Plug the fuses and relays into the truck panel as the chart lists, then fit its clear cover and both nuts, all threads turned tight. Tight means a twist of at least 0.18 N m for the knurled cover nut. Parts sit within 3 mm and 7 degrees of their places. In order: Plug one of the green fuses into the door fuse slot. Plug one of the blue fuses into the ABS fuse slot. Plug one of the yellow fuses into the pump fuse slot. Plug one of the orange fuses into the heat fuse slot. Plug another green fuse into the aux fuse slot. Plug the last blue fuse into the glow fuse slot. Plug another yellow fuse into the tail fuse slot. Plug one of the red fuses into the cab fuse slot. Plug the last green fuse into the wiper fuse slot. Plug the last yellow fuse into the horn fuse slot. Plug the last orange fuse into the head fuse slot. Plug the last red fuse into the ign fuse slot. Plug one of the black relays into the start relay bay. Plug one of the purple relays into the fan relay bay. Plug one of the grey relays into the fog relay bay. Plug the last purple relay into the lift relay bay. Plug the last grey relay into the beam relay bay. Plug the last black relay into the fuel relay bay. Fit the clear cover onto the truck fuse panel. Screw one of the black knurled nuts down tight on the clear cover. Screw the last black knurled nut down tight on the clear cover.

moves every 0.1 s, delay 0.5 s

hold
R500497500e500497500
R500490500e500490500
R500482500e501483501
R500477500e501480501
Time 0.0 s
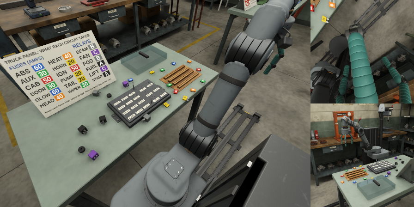C549 R593591369500600500572500569128e561551334 E456549

R501476500e501479501
R500480500e499478499
R500488500e499485499
hold
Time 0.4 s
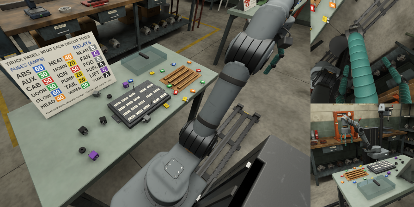C549 R593591369500600500572500569128e561552334 E456549

hold
hold
hold
R500500500
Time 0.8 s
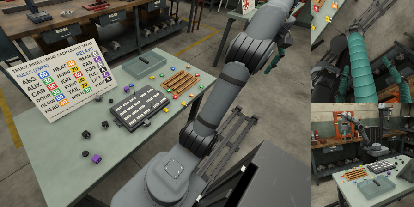C549 R593591369500600500572500569128e561552334 E456549

B500495500
B500486500
B500475500
B500465500
B500456500
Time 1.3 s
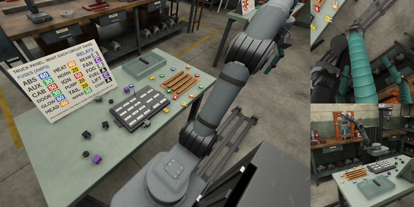C549 R593591369500600500572500569128e561551334 E456549

B500449499
B500442499
B500437500
B500434500
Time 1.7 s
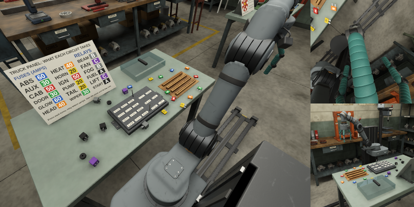C549 R593590369500600500572500569128e561551334 E456549

B500433499
B500432499
B500433500
B500436500
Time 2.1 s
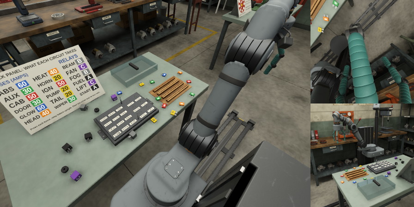C549 R593591369500600500572500569128e561551334 E456549

B500441499
B500447499
B501454500
B501462500
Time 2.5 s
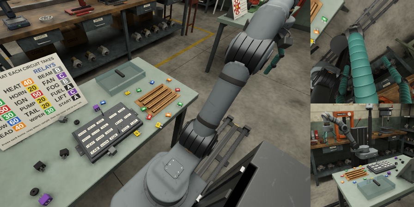C549 R593591369500600500572500569128e561551334 E456549

B500471500
B499482500
R499499499 B500492500
hold
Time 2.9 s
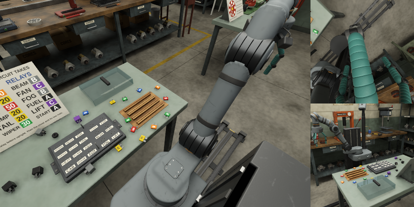C549 R593591369500600500572500569128e560551334 E456549

hold
hold
hold
hold
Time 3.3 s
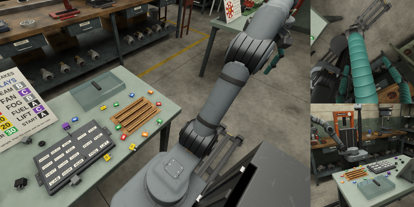C549 R593591369500600500572501569128e560551334 E456549

hold
hold
hold
E514501
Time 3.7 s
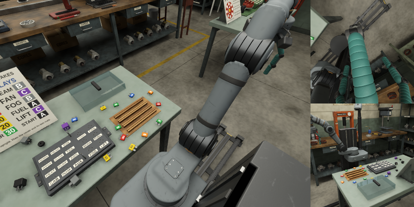C549 R593591369500600500572500569128e560551334 E456549

E541504
E575508
E606511
E623513
E625513
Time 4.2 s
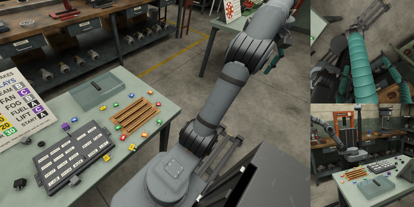C549 R593591369500600500572500569128e561551334 E456549

E608512
E576508
hold
hold
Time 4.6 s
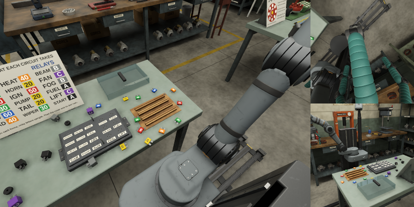C551 R625590342500600500587500549128e585551316 E471550

hold
hold
hold
hold
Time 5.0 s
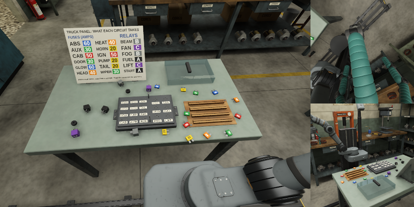C554 R663589272500600500600500503128e616550268 E498553

hold
R497497503500504500460
R492495506500510500460
R485496512500519500460e482491505
R478500518500527500460
R473504522500534500460
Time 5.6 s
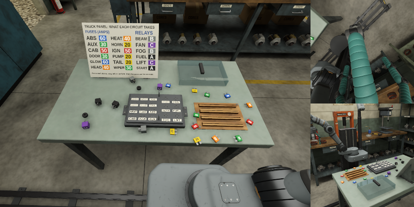C554 R666589262500600500600500497128e618550261 E502554

R470508525500539500460
R470511526500540500460
R470513525500540500460
R470514524500540501465
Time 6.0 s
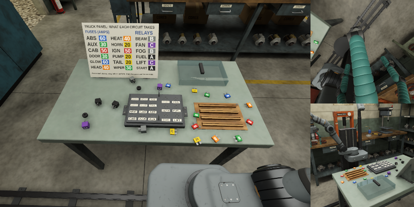C554 R662588265500600500598500481116e614548262 E502554

R469515525500540501500
R470517525500540500500
R470519525500539500500
R470520524500538500500
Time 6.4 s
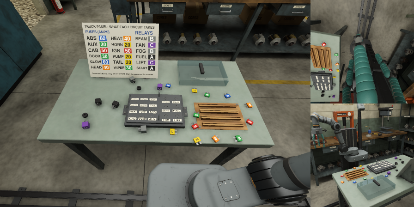C554 R650591275500600500574500433081e597542269 E502554

R471521523500538501500
R471523524500538501500
R472526524500538500500
R472528523500537500500
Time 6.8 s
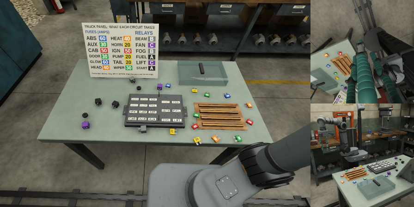C554 R637598286500600500524500403046e582541277 E502554

R472530522500536500500
R474534521500535500500
R475537521500534500500
R476542520500531499500
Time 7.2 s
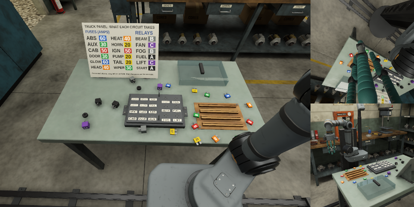C554 R625608297499600500467500405046e568541283 E502554

R479547518500528499500
R484548513500521500500
R490545509500514500500e509499520
R495534505501508499500e508501519
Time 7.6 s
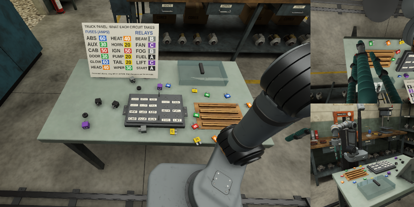C554 R613621306499600500423500436046e558542288 E502554

R497522502e506502512
R500510499
R501503499
hold
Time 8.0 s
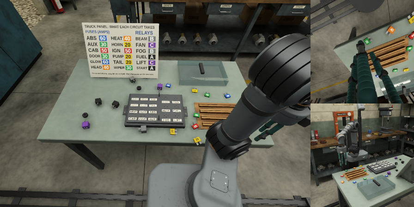C554 R604641314499600499404499471046e556541294 E502554

hold
R500504503
R500509506500501499500
R500515505
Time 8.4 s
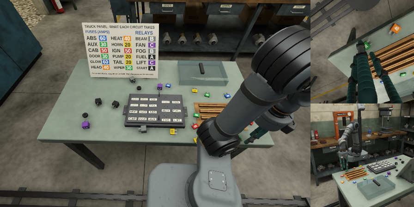C554 R602652315500600500402500479046e559541300 E502554

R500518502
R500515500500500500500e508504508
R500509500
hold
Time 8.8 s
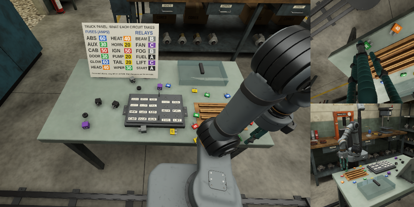C554 R602653316500600500402500478046e559541300 E502554

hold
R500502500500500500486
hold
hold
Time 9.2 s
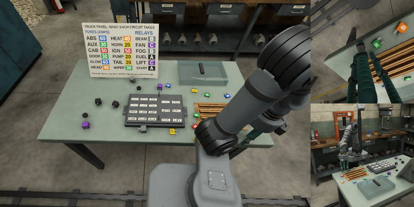C554 R602660317500600500402500479046e563543303 E502554

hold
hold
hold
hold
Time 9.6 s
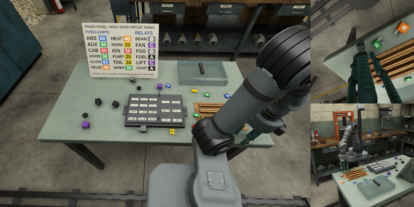C554 R602660317500600500402501479046e564543304 E502554

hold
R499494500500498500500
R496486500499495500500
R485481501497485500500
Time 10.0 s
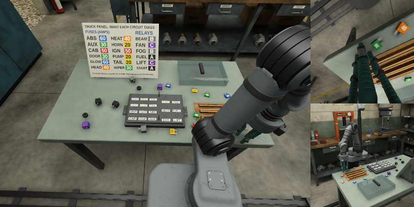C554 R602660317500600500402500479032e564543304 E502554

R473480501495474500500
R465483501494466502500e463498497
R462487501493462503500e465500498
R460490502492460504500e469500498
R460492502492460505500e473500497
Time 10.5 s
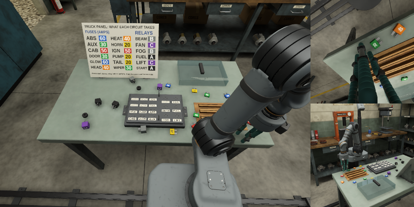C554 R601656317500600499404500473032e561542303 E502554

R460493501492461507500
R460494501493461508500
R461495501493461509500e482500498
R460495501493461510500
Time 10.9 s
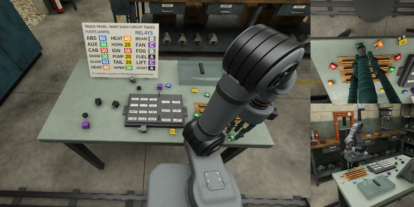C554 R586649317501600490429494429032e546541301 E502554

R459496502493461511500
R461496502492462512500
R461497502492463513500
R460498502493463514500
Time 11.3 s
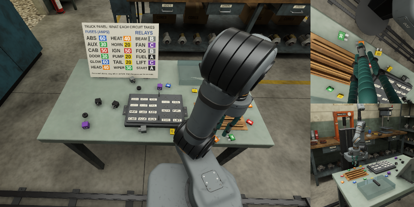C554 R568646318501598480482480404032e535541298 E502554

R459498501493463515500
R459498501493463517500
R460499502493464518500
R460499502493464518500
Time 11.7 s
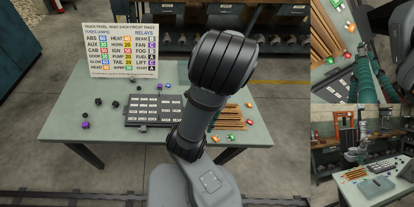C554 R551644319500595469541471414032e529541298 E502554

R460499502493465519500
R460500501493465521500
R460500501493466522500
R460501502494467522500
